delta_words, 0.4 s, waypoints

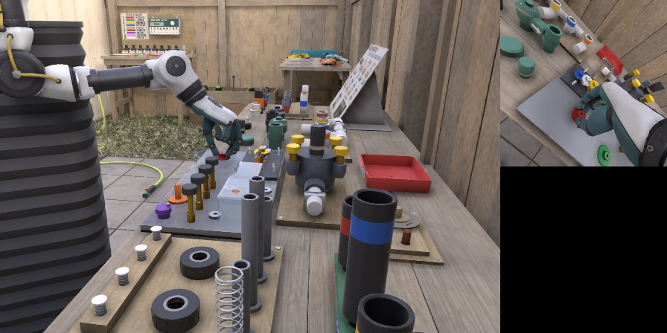R -67 282 920, 0 100 0, 100 0 4, 15, tips 14 32 124, 24 63 126, 7 61 125, -10 41 60, -21 40 54. Base. Camera 326, 0 33 94, 100 0 0

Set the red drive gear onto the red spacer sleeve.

R right 64 up 41 near 22 cw 12 close 15t501505500i499497499m500501500r500499501l500500500 B500500500
